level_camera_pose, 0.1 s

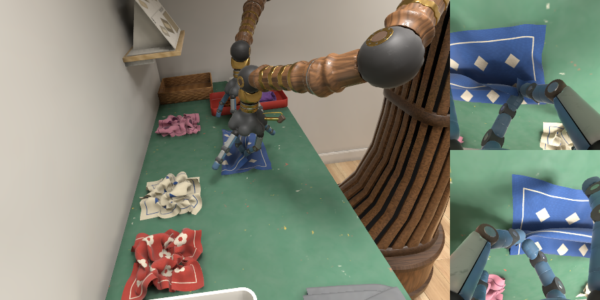R 7 578 1184, -9 99 -14, -54 -17 -82, 0, tips 0 -13 176, 116 0 177, 0 6 172, -116 0 177. L 16 578 910, -11 99 12, 67 16 -72, 0, tips 0 4 175, 146 0 158, 1 -16 175, -146 0 158. Base. Camera 644, -5 52 85, 99 10 0
R502645546491599486446483418000t500500500i500500500m500500500r500500500 L504645478489599512567516428000t500500500i500500500m500500500r500500500 B500500500

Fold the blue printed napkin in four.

R504646546492599488446485417000t500513491m500485490 L506647478490599511567515427001t500497498m500509495
